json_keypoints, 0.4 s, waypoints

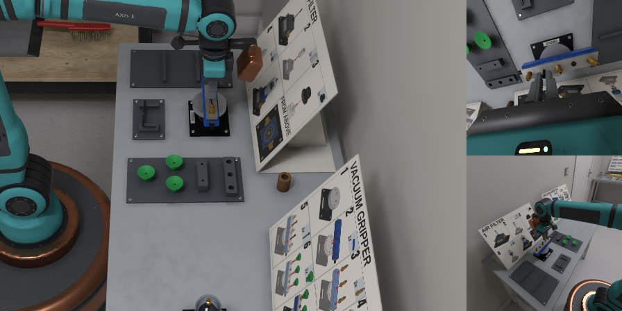R 541 -23 127, 1 1 -100, 8 100 1, 8. Camera 343 -1339 1370, 13 66 -74, 99 -12 7
{"arm": {"points": [540.4, -24.2, 247.2, 540.3, -37.4, 127.1, 542.5, -9.2, 127.3]}}

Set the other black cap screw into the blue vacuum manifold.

{"arm": {"points": [540.2, -23.1, 235.2, 540.7, -33.4, 115.2, 542.1, -13.2, 115.2]}}
